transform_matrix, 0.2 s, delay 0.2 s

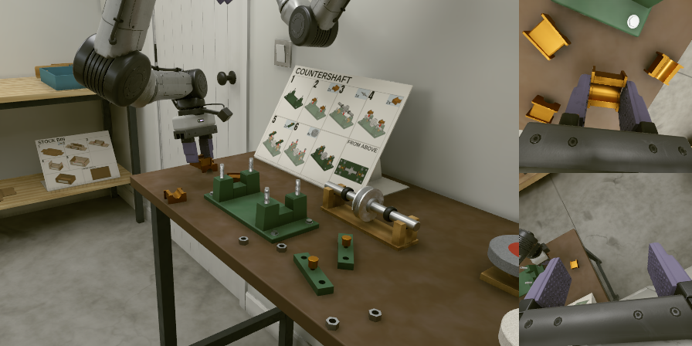R 593 -162 454, 25 72 -64, 94 -34 -1, 94. L 315 77 81, -24 -1 -97, -17 98 3, 36. Base. Camera -651 594 437, 76 -55 -34, -58 -81 2
right matrix: 0.225 0.941 0.252 0.593 0.603 -0.337 0.723 -0.162 0.766 -0.011 -0.643 0.454; gripper: 0.094
left matrix: -0.954 -0.174 -0.243 0.315 -0.176 0.984 -0.015 0.077 0.241 0.029 -0.970 0.081; gripper: 0.036
base: 0.000 0.000 0.000

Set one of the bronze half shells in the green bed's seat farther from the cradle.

right matrix: 0.225 0.941 0.252 0.593 0.603 -0.338 0.723 -0.162 0.766 -0.010 -0.643 0.455
left matrix: -0.775 -0.588 -0.231 0.278 -0.581 0.807 -0.104 0.068 0.248 0.053 -0.967 0.098; gripper: 0.001
